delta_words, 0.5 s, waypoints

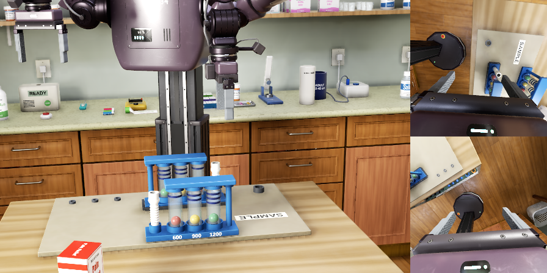R -421 161 1451, 0 100 0, -96 0 27, 110. L 42 284 1342, 0 100 0, 14 0 -99, 110. Base. Camera 498, -1 25 97, 100 2 0

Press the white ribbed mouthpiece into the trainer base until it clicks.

done
